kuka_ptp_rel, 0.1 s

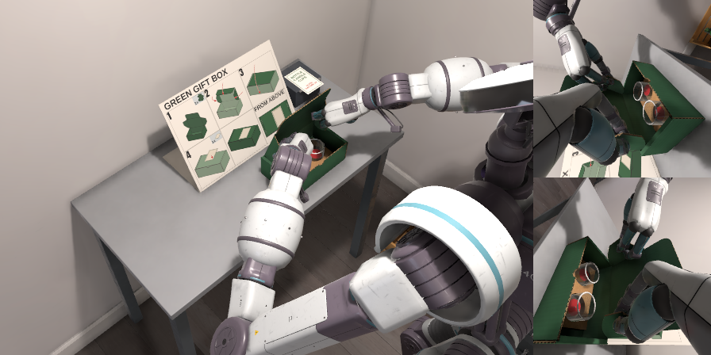R joints 47 62 -57 124 32 -39 -9, 621 -195 955, 58 -13 -80, 37 92 12, 0, tips 22 45 153, 29 63 153, 6 66 152. L joints 41 35 -49 121 29 -55 -36, 621 -7 951, 69 4 -72, -9 100 -3, 1, tips 21 -48 152, 29 -65 154, 6 -74 152. Torso joints 544. Camera -141 754 2224, 45 -42 -79, -68 -74 0

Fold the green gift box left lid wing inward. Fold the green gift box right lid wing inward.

R: PTP_REL {A1 -4.85, A2 -0.64, A3 2.61, A4 0.28, A5 -8.06, A6 2.29, A7 2.77}
L: PTP_REL {A1 -2.89, A2 -0.13, A3 0.32, A4 0.42, A5 -5.32, A6 2.97, A7 0.10}
L: GRIP(0.0)
